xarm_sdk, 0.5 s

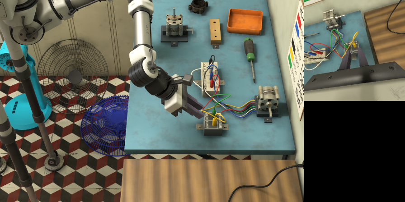R 777 -281 101, 70 -1 -72, -3 -100 -1, 22. Camera 684 -1260 1238, -3 67 -74, 100 0 -4
arm.set_servo_cartesian([777.1, -281.1, 100.7, -179.4, -44.2, -2.1])
arm.set_gripper_position(172)

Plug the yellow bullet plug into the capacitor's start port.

arm.set_servo_cartesian([743.2, -280.3, 169.6, -179.4, -35.5, -2.2])
arm.set_gripper_position(466)
